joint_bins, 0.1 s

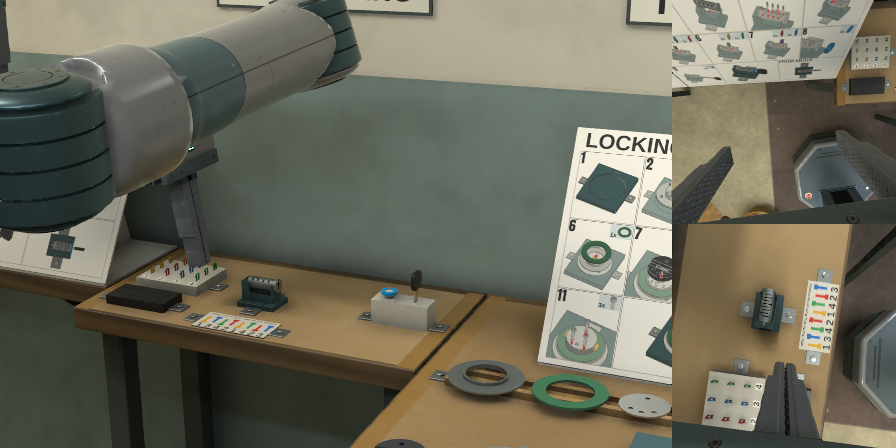R joints 95 12 -106 78 -86 85 -19, 667 -54 72, -1 -17 -99, -100 9 -1, 1. L joints 115 44 -98 95 -72 97 -129, 613 272 306, 0 0 -100, 0 -100 0, 128. Torso joints 666. Camera -635 -754 590, 89 34 -31, 35 -94 -2

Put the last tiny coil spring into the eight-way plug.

128 135 127 129 126 127 122 3 128 128 128 128 128 128 128 255 128
